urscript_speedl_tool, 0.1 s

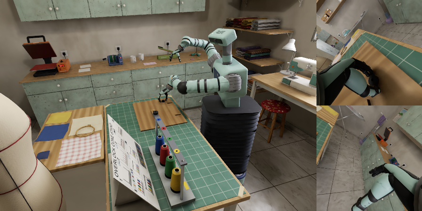R 140 466 1712, 0 100 0, -89 0 45, 81, tips 13 -10 103, 18 89 104, 3 90 105. L 12 722 1405, 0 100 0, 96 0 29, 38, tips 13 -14 105, 20 -64 106, 5 -64 106. Base. Camera 1607, -2 48 88, 100 4 0

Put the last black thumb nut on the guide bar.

speedl(in_tool([0.000, 0.000, 0.000, 0.00, 0.00, 0.00]), a=5) # right
rq_move(0) # right
set_thumb([0.000, 0.000, 0.000]) # right
set_index([0.000, 0.000, 0.000]) # right
set_middle([0.000, 0.000, 0.000]) # right
speedl(in_tool([0.000, 0.000, 0.000, 0.00, 0.00, 0.00]), a=5) # left
rq_move(135) # left
set_thumb([0.000, 0.000, 0.000]) # left
set_index([0.000, 0.000, 0.000]) # left
set_middle([0.000, 0.000, 0.000]) # left
set_base([0.000, 0.000, 0.00])
